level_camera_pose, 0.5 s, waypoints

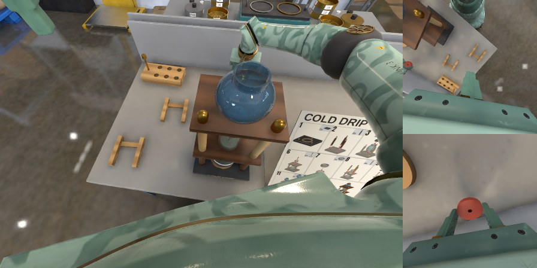R 178 504 569, 5 98 21, -97 0 26, 56. L -212 113 225, 0 100 0, -96 0 -27, 0. Base. Camera 1296, 0 89 46, 100 0 0
R545626392505598521403500526056 L447528306500600500404500473000 B500500500

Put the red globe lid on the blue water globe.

R542593384510598518412500548047
